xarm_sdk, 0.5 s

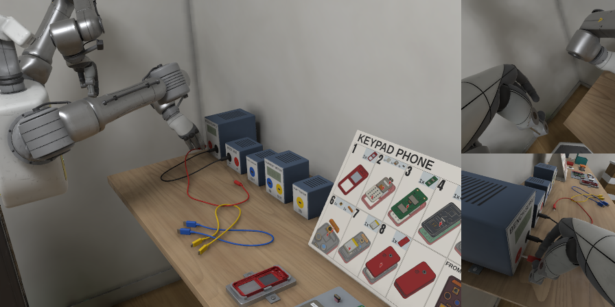R 614 109 39, 41 4 -91, -2 -100 -5, 0, tips 18 40 122, 19 61 123, 7 49 67, -11 47 60. L 288 131 292, 5 -7 -100, -35 -93 4, 10, tips 17 -32 122, 18 -69 123, 7 -47 80, -11 -43 71. Base. Camera 4 -1395 670, 40 83 -38, 88 -46 -8
right.set_servo_cartesian([614.4, 109.2, 38.5, -176.8, -24.1, -2.4])
right.set_gripper_position(0)
right.move_thumb(17.9, 40.0, 122.1)
right.move_index(19.4, 60.6, 122.8)
right.move_middle(7.1, 48.7, 67.5)
right.move_ring(-10.7, 46.8, 60.2)
left.set_servo_cartesian([287.7, 130.7, 291.7, 177.5, -4.2, -20.6])
left.set_gripper_position(82)
left.move_thumb(16.6, -32.0, 122.5)
left.move_index(18.1, -69.1, 123.4)
left.move_middle(7.1, -47.4, 80.2)
left.move_ring(-11.0, -43.5, 71.0)
base.move(0.0, 0.0, 0.0)

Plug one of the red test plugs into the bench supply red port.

right.set_servo_cartesian([624.5, 109.7, 38.7, -176.9, -24.0, -2.3])
right.move_thumb(18.9, 52.0, 117.1)
right.move_index(21.4, 48.6, 115.8)
right.move_middle(7.1, 48.7, 67.6)
left.set_servo_cartesian([287.5, 130.6, 291.7, 177.5, -4.1, -20.6])
left.set_gripper_position(81)
left.move_thumb(16.7, -31.5, 122.5)
left.move_index(18.1, -68.9, 123.3)
left.move_middle(7.0, -47.5, 80.3)
left.move_ring(-11.0, -43.5, 71.1)
base.move(0.1, 0.1, 0.0)
